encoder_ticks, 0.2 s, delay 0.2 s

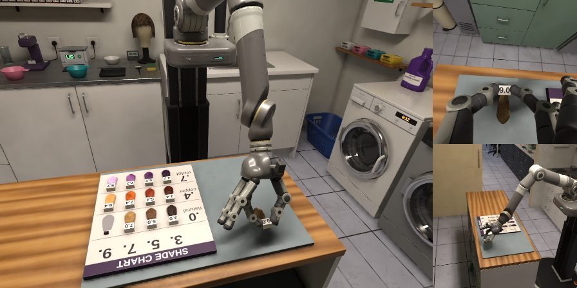R joints -9 61 -2 91 47 -10 54, 792 63 90, 57 -5 -82, 0 -100 6, 21, tips 0 -23 175, 30 114 165, 0 21 178, -30 112 167. Torso joints 968. Base. Camera 1218 -208 617, -81 24 -53, 26 97 4
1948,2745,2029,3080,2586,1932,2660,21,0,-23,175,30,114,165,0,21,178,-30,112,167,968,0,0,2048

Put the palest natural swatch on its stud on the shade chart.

2146,2725,2144,3144,2451,1888,2648,6,0,-15,173,30,102,174,0,6,172,-30,104,172,968,0,0,2048
